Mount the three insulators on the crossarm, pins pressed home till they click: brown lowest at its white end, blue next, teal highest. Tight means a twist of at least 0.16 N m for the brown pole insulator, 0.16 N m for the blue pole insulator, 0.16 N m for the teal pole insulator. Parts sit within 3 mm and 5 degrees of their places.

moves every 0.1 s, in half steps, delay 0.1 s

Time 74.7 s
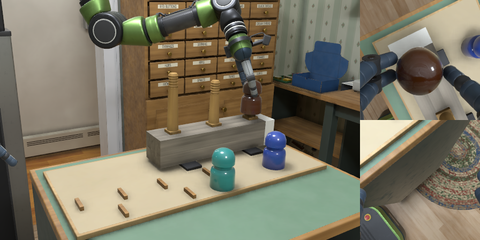C519 R407585425556581486486493401126t500425646i512574647m488574647e318535483 L551561510532595504507502400055t500537645i512465647m488464647e450525541

L504496493499344496500
L507494492500350494500t500495500
L506492493500388492500t500499499i500501499m500501499
L503492497500440492500t500495498i500502499m500502499
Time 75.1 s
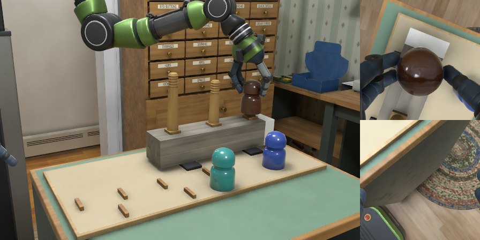C519 R407585425556582486486493401126t500425646i512574647m488574647e318535482 L552561510519594527577503436048t500534646i512469647m488468647e447526535

L496494499499516496500t500492498i500505499m500506499
L491496502501580498500t500490498i500508499m500509499
L490498505500624500500m500509498
L492498506500644500500t500490498i500509498m500509498
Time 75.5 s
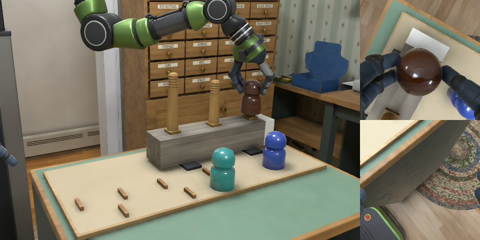C519 R407585425556582486486493401126t500425646i512574647m488574647e318535483 L552561510522594526573501432045t500531645i512470646m488468647e447526533

L492498506498652499500
L494498507496656499500i500507498
L496496507496658499500
L496496507496654499500t500492499i500506499m500507499
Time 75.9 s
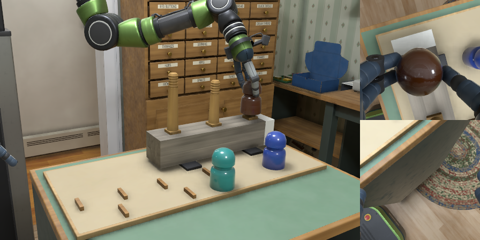C519 R407585425556581486486493401126t500425646i512574647m488574647e318535483 L551561510534594503504502400044t500531645i512471646m488469646e447526540

L496496505496614501500t500497500i500502500m500503500
L497496503498562501500t500501500i500499500m500499500
L496496499499486502500t500502500i500498500m500498500
L495496496499422502500t500503500i500497500m500497500
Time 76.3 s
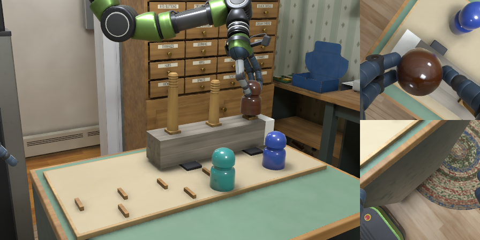C519 R407585425556582486486493401126t500425646i512574647m488574647e318535483 L551561510530594483450500414047t500532645i512470647m488468647e458520543

L495496494500378500500t500504500i500496500m500496500
L495496494500356500500t500504500i500495500m500496500
L498496493499348498500
L500496492499344498500t500497500i500504500m500504500
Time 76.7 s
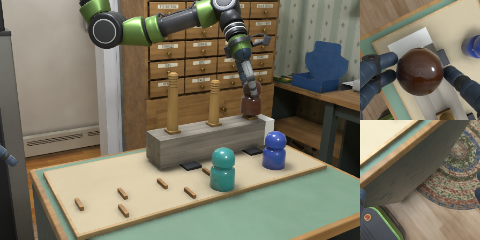C519 R407585425556581486486493401126t500425646i512574647m488574647e318535483 L551561510532595504507502400055t500536645i512465646m488464647e450525541

L504496493499344496500t500495500i500505500
L507494492500348494500m500505500
L506492493500388492500t500500501i500501500m500501500
Lt500497500i500502500m500502500
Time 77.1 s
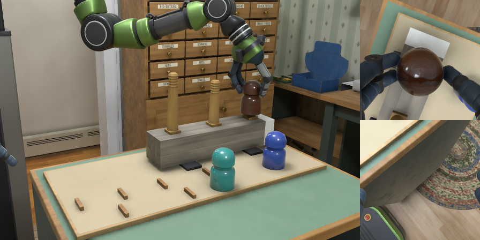C519 R407585425556582486486493401126t500425646i512574647m488574647e318535482 L552561510519594527577502436048t500534645i512469647m488468647e446526535

L501494498499474496500t500493499i500505499m500505499
Lt500489497i500508498m500509498
L498496501
Lt500490498i500510498m500511498
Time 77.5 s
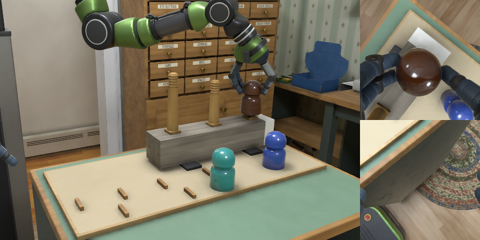C519 R407585425556582486486493401126t500425646i512574647m488574647e318535483 L552561510516594530588500452045t500530645i512470646m488468647e448525532

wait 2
L496496499501516498500
L496496501501530498500t500485496i500513497m500515497
L494496500501544498500t500482495i500515496m500517496
L494494500501550498500i500516496m500517496
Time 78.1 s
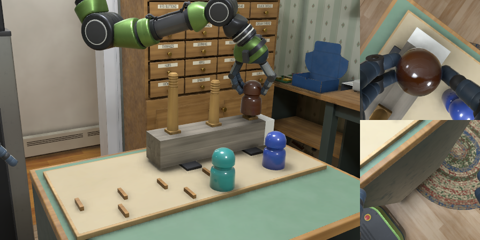C519 R407585425556582486486493401126t500425646i512574647m488574647e318535483 L552561510518594529585500447044t500530645i512470646m488468647e447525532

L494494500500552500500t500481494
L494494500500552500500
L496494501500552500500
L496494501500552500500
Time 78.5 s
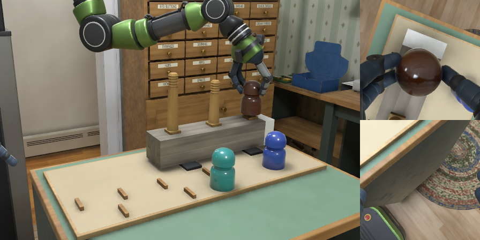C519 R407585425556582486486493401126t500425646i512574647m488574647e318535483 L552561510525594524568500427043t500530645i512471646m488469646e445527535

L495494503500552500500
L495494503500552500500
L495494503498552499500
L495494503498552499500
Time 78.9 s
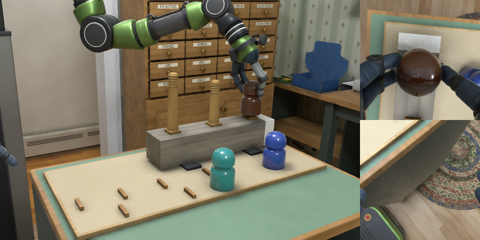C519 R407585425556582486486493401126t500425646i512574647m488574647e318535483 L552561510530594516545501411043t500530645i512471646m488469647e445527538

L495494503498554499500
L495494503500552500500
L495494503500544500500
L496494501500532500500
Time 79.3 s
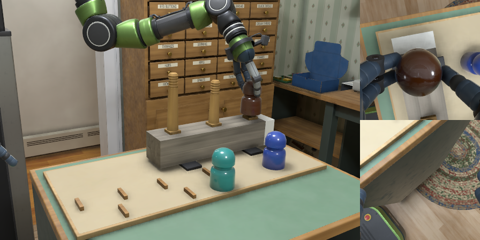C519 R407585425556582486486493401126t500425646i512574647m488574647e318535483 L552561510533594507519500402043t500530645i512471646m488469646e446527540

L496494501500524500500
L496494501500520500500
L496494501500520500500
L496494501500520500500
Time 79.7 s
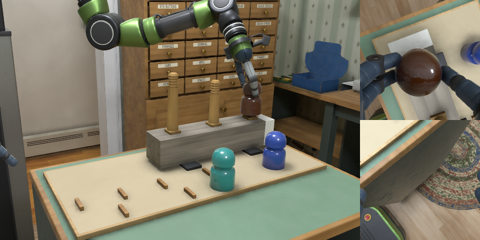C519 R407585425556582486486493401126t500425646i512574647m488574647e318535483 L552561510534594502504500400043t500530645i512471646m488469646e448526541

L496496501500496500500
hold
hold
hold
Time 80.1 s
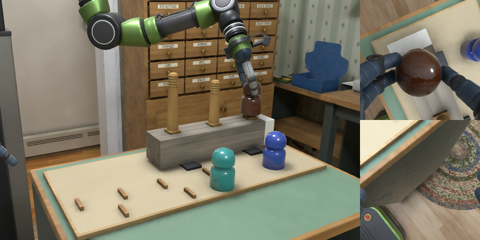C519 R407585425556582486486493401126t500425646i512574647m488574647e318535483 L552561510534594501502501400043t500530645i512471646m488469647e448526541

hold
L496496501498498499500t500490498i500509498m500510498
L496496501498496499500t500499500i500501500m500501500
Lt500501500i500499500m500499500
Lt500502500i500497500m500498500
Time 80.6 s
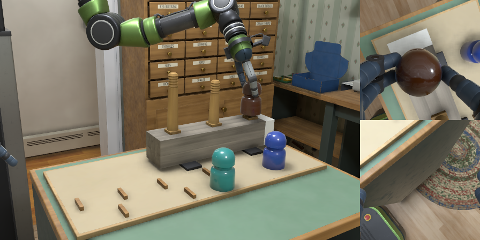C519 R407585425556582486486493401126t500425646i512574647m488574647e318535483 L551561510534594501504500400044t500530645i512470646m488468647e448526541

L498494501t500503500i500496500m500497500
L498488501t500507500i500493500m500493500
L498472501t500512500i500489500m500490500
L498454499i500491500m500492500
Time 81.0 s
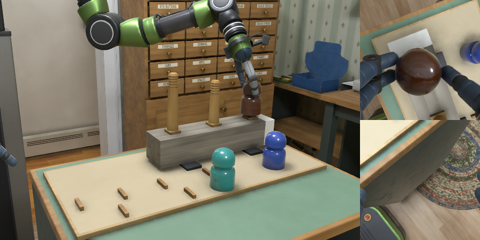C519 R407585425556582486486493401126t500425646i512574647m488574647e318535483 L551561510534594501505500400052t500534645i512466647m488464647e448526541

L498432491501496498500m500496500
L503422476501492496500
L512442439505480491500
L523474401506470487500
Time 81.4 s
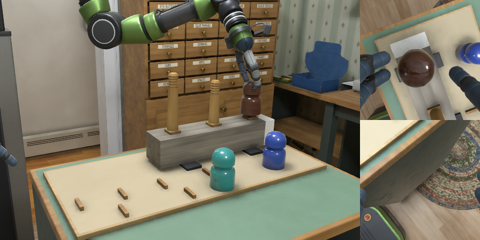C519 R407585425556582486486493401126t500425646i512574647m488574647e318535483 L552553509535594502507500400069t500544645i512458647m488457647e450525540

L529520375505466483500t500500501
L531550367504468478500
L528578373504474474500
L524590384504478474500
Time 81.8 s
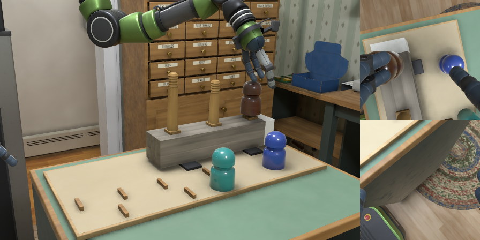C519 R407585425556582486486493401126t500425646i512574647m488574647e318535482 L556552493540591511522502403070t500544646i512457647m488457647e451523532

L518584405503486476500
L512566431502490480500
L506540458
hold
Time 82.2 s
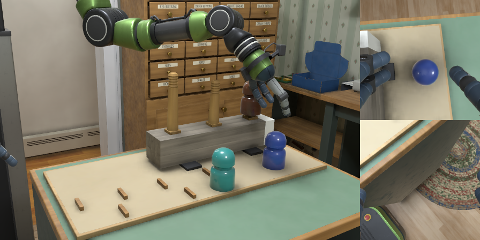C519 R407585425556582486486493401126t500425646i512574647m488574647e318535483 L560565477549585517532501405070t500544646i512457647m488457647e451522524

hold
hold
hold
L496522501t500497500i500503500m500503500
